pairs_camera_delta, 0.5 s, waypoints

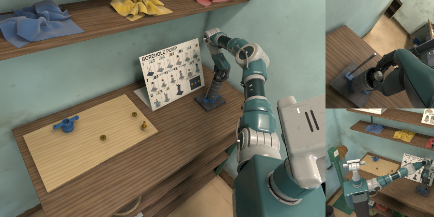R 305 -172 1181, -12 68 72, 69 58 -43, 20, tips 13 29 124, 24 64 124, 6 65 124, -10 40 62, -21 39 56. Base. Camera 886, 12 -68 -72

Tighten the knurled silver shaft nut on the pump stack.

rotation rx=+6.4 ry=-34.6 rz=-37.1 grip=+1 thumb thumb_x=+0 thumb_y=+0 thumb_z=+0 index index_x=+0 index_y=+0 index_z=+0 middle middle_x=+1 middle_y=+1 middle_z=+0 ring ring_x=+0 ring_y=+0 ring_z=+2 little little_x=+1 little_y=+0 little_z=+0 | base forward=+0 left=+1 turn_left=+0.0
